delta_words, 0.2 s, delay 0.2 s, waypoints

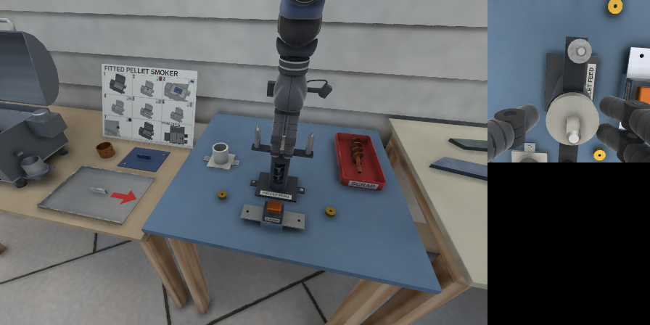R 100 341 476, 0 100 0, -21 0 -98, 58, tips 0 -41 177, 15 40 178, -15 40 178. Base. Camera 508, 0 65 76, 100 0 0

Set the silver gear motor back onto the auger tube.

R up 50 tipaway 0 open 7t500496500i500504500m500503500 B500500500
